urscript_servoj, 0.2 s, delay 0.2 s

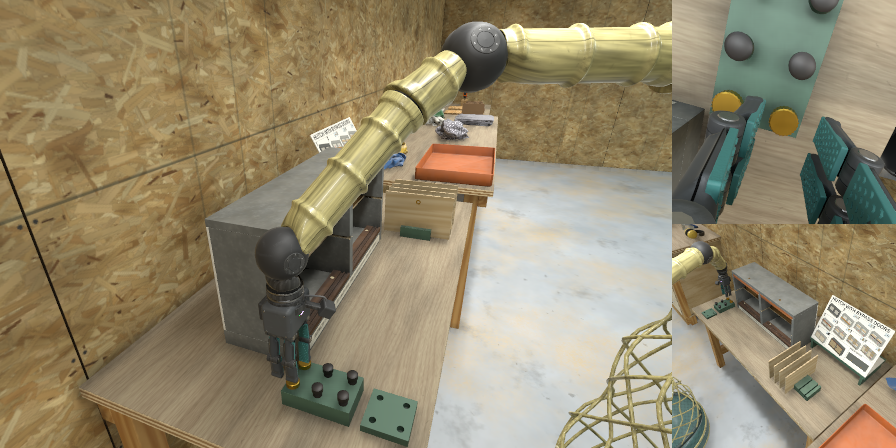R joints 95 -10 33 54 136 51 57, 879 137 103, 0 -1 -100, 21 98 0, 40. Torso joints 796. Base. Camera 700 654 632, 15 -90 -42, -99 -16 -1
servoj([1.6556, -0.1691, 0.5843, 0.9423, 2.3713, 0.8923, 0.9863])
rq_move(164)
set_torso([0.796])
set_base([0.000, 0.000, 0.0000])

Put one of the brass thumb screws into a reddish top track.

servoj([1.5943, -0.1791, 0.5797, 0.8838, 2.3561, 0.8870, 0.9739])
